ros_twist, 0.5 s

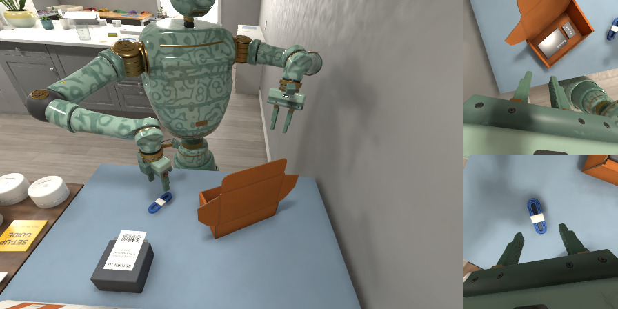R 396 -268 119, 0 0 -100, 90 44 0, 66. L 508 135 306, 19 -25 -95, -83 -56 -2, 32. Base. Camera 975 -329 690, -67 41 -63, 48 87 5

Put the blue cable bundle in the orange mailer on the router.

right_twist: {linear: {x: -0.009, y: -0.014, z: -0.142}, angular: {x: 0.00, y: 0.00, z: 0.05}}
right_gripper: {position: 0.066}
left_twist: {linear: {x: 0.000, y: 0.000, z: 0.000}, angular: {x: 0.00, y: 0.00, z: 0.00}}
left_gripper: {position: 0.032}
cmd_vel: {linear: {x: 0.000, y: 0.000}, angular: {z: 0.000}}
